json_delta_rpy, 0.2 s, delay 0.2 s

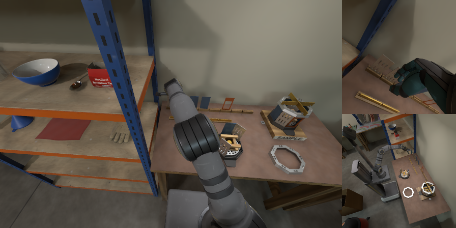R 608 186 142, 8 -1 -100, 98 -20 8, 19, tips 13 23 104, 18 56 106, 4 55 105. Base. Camera 18 166 668, 68 6 -73, 9 -100 0

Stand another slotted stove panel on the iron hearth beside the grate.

{"arm": {"position": {"x": 23.5, "y": 11.1, "z": -3.6}, "rotation": {"roll": -0.3, "pitch": 0.1, "yaw": 4.0}}}
